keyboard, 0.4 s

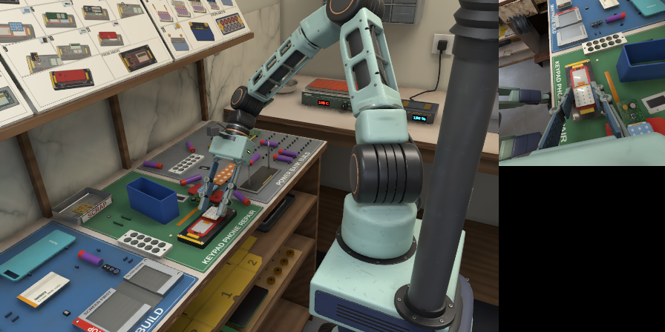R -112 574 866, -33 74 -58, -87 0 49, 41. Base. Camera 623, -2 47 88, 100 4 0

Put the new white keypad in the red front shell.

> f3 x2
